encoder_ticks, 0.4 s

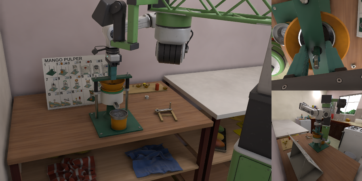R joints 63 103 -95 125 -82 78 1, 665 -11 243, 0 1 -100, 85 -52 0, 36. Torso joints 407. Base. Camera -175 910 703, 55 -74 -40, -79 -61 4
2768,3218,966,3467,1113,2937,2064,36,407,0,0,2048

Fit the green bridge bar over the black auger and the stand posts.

2768,3218,966,3467,1113,2937,2064,46,407,0,0,2048
